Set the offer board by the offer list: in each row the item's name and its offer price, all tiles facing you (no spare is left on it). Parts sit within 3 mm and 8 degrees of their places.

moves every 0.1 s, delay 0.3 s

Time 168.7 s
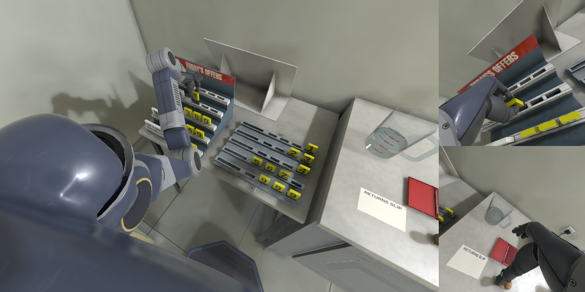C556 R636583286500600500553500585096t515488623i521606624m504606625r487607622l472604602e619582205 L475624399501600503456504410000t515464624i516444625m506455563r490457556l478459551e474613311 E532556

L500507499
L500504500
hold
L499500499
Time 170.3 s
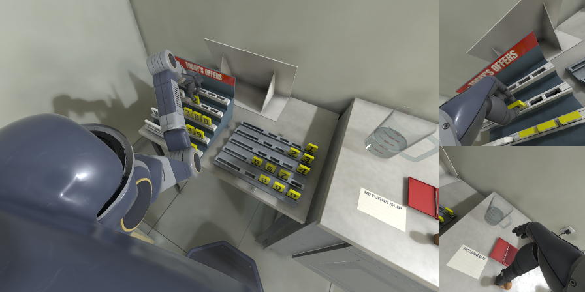C556 R636583286500600500553500585096t515488623i521606624m504606625r487607622l472604602e619582205 L476621398501600504457504410007t515469624i515439625m506456564r490458557l478459552e474612311 E532556

L543499469m500499504r500500502l500500503
L544506468m500500502r500500502l500500502
L545509468m500500502r500500502
L544510468r500500502
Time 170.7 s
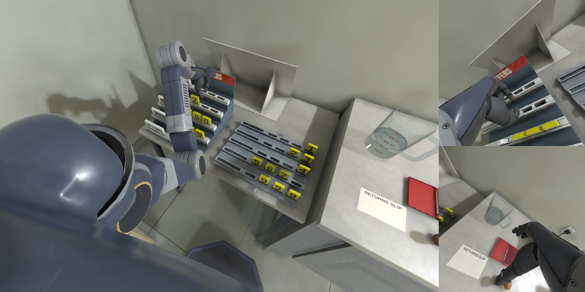C556 R636583286500600500553500585096t515488623i521606624m504606625r487607622l472604602e619582205 L490614389501600504457504410009t515471624i515436625m507457571r490459562l479461557e479614307 E532556

L544510469m500500502l500500501
L544510469
L544510468r500501501
L543510468499501499500
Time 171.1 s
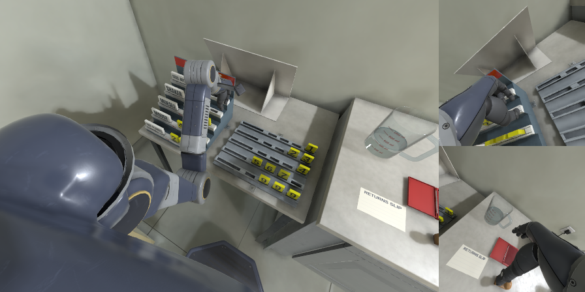C556 R636583286500600500553500585096t515488623i521606624m504606625r487607622l472604602e619582205 L510619375501600504457504410009t515471624i515436625m507457573r490459564l478461559e481620295 E532556

L543510469r500501501
L543510469
L544510469
L544510468
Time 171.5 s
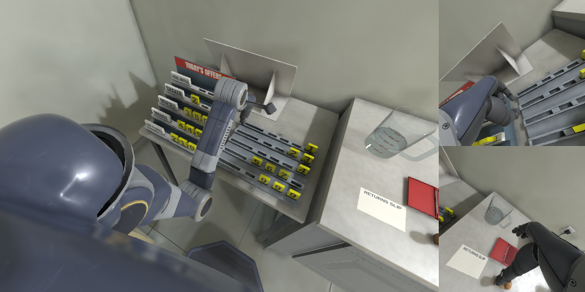C556 R636583286500600500553500585096t515488623i521606624m504606625r487607622l472604602e619582205 L529623362502600503456504410009t515471624i515436625m507457574r490460566l478461560e482622288 E532556

L544510468e512498491
L544509469
L543509469500501500500
L543510469
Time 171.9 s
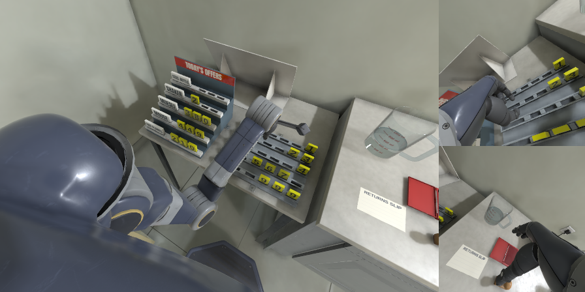C556 R636583286500600500553500585096t515488623i521606624m504606625r487607622l472604602e619582205 L549628348502600503456503410009t515471624i515436625m507457574r490460566l478461560e485622283 E532556

L543512469
L540514471
L531521477
L520527484
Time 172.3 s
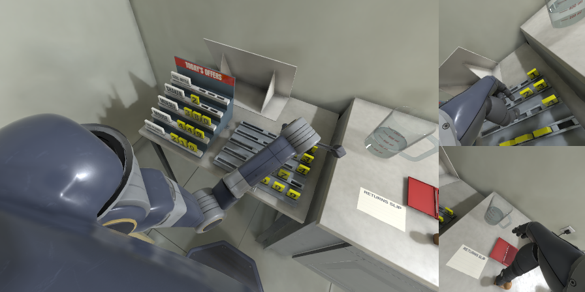C556 R636583286500600500553500585096t515488623i521606624m504606625r487607622l472604602e619582205 L568633334501600503455503411009t515471624i515436625m507457574r490460566l478461560e492620281 E532556

L510527492
L503524497
L499518499
L499511499
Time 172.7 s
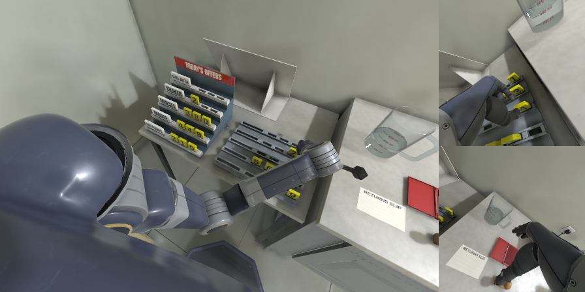C556 R636583286500600500553500585096t515488623i521606624m504606625r487607622l472604602e619582206 L578644327501600503455503411009t515471624i515436625m507457574r490460566l478461560e494619280 E532556

L499505499
hold
hold
hold
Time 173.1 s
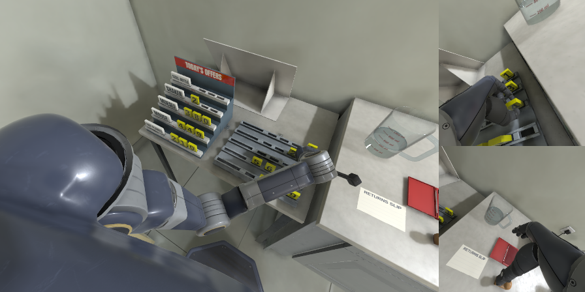C556 R636583286500600500553500585096t515488623i521606624m504606625r487607622l472604602e619582205 L579649327502600503455503411009t515471624i515436625m507457574r490460566l478461560e493620279 E532556

hold
hold
L498499501
hold
L498499500
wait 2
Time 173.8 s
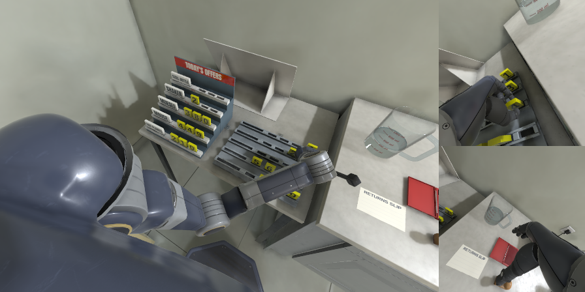C556 R636583286500600500553500585096t515488623i521606624m504606625r487607622l472604602e619582205 L579649327502600503455503411009t515471624i515436625m507457574r490460566l478461560e493620279 E532556

Lt500497500i500504500
Lt500496500i500505500
Li500505500
Lt500497500i501506500
Lt500497500i501506500
Lt500497501i501506500
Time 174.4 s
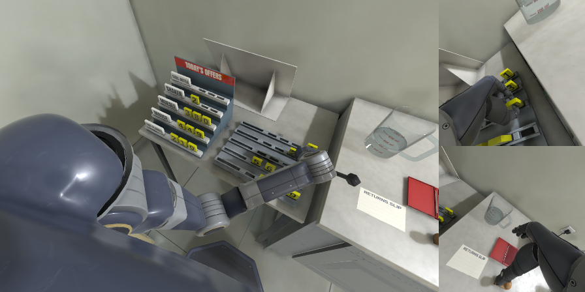C556 R636583286500600500553500585096t515488623i521606624m504606625r487607622l472604602e619582205 L578649327502600503455503411005t515468624i515439626m507457574r490460566l478461560e493620279 E532556

Lt500499500i500503499
Lt501495498i501506497m500500499r500500499l501500499
Lt501490496i502510496m500500497r500500497l501500497
Lt501488496i502510496
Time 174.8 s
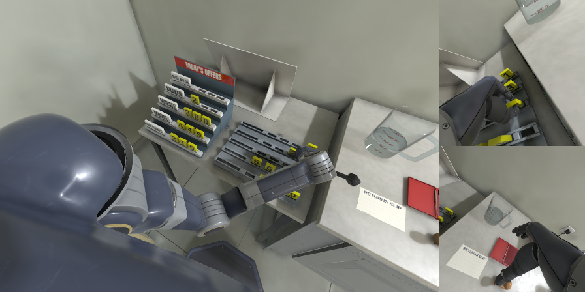C556 R636583286500600500553500585096t515488623i521606624m504606625r487607622l472604602e619582205 L578649327502600503455503411001t515466625i516444626m507457574r490460566l478461560e493620279 E532556

L499498500i502511496m500500497r500500497l501500497
L499490500m500500497r500500497
L497480500m500500497l500500498
L491474505m500500497r500500497l500500498
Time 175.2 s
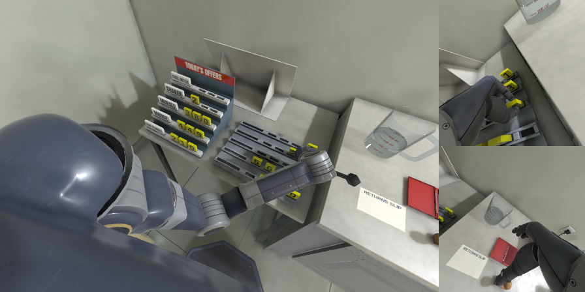C556 R636583286500600500553500585096t515488623i521606624m504606625r487607622l472604602e619582205 L578649327502600503455503411000t515465624i517445625m507457572r490460563l479461557e493620279 E532556

L482473511
L470477520m500500497r500499497l500499498
L459483528
L454487531m500500497l500499498
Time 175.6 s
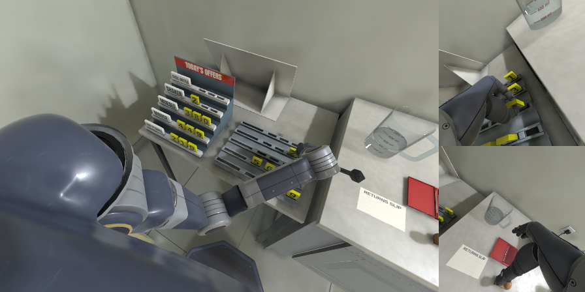C556 R636583286500600500553500585096t515488623i521606624m504606625r487607622l472604602e619582206 L576641329502600503455504411000t515465624i517445625m507457568r490460560l479460554e493620280 E532556

L453488531t502489497m500499498r500499499
L454488531
L454488531
L454488531m500499499r499499499l500499499
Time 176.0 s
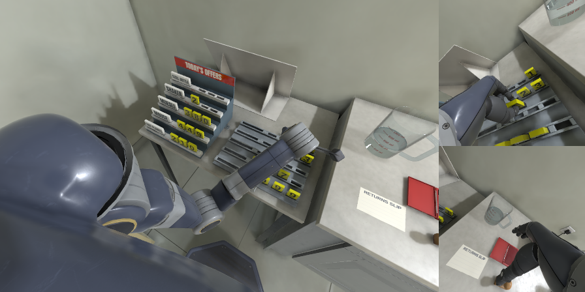C556 R636583286500600500553500585096t515488623i521606624m504606625r487607622l472604602e619582205 L559634340502600503455503411000t515465624i517445625m507456564r490459557l478459552e486622281 E532556

L454488532
L453488532
L453488531
L454488531
